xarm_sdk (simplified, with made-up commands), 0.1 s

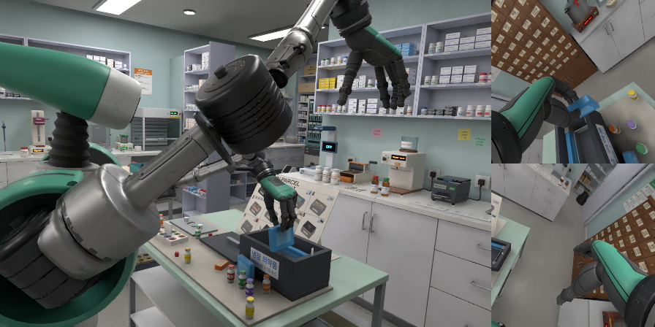R 568 -136 556, 0 0 -100, 100 0 0, 96, tips 15 -12 123, 21 106 124, 4 106 125, -13 107 122, -28 104 102. L 528 110 223, 11 -10 -99, -27 95 -13, 13, tips 15 -34 123, 23 -61 125, 7 -62 124, -10 -41 57, -21 -41 52. Base. Camera 96 -665 523, 38 91 -15, 93 -38 4
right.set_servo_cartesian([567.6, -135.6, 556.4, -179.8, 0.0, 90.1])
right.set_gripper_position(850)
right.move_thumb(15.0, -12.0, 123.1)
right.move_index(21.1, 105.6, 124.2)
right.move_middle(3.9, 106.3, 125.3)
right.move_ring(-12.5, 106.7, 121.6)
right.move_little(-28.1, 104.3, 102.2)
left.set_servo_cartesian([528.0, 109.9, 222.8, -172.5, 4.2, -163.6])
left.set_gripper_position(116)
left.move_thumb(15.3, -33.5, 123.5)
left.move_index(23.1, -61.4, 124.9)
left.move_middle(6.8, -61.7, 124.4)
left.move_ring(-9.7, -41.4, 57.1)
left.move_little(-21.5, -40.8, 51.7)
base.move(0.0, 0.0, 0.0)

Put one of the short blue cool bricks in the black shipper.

right.set_servo_cartesian([568.3, -135.1, 556.0, -179.7, 0.0, 90.1])
left.set_servo_cartesian([586.1, 133.3, 222.9, -166.2, 9.3, -164.3])
left.set_gripper_position(0)
left.move_thumb(17.0, -49.6, 117.9)
left.move_index(22.6, -52.8, 122.4)
left.move_middle(6.2, -54.2, 121.2)
left.move_ring(-10.7, -42.3, 56.2)
left.move_little(-21.4, -41.7, 50.8)
base.move(0.0, 0.1, 0.0)
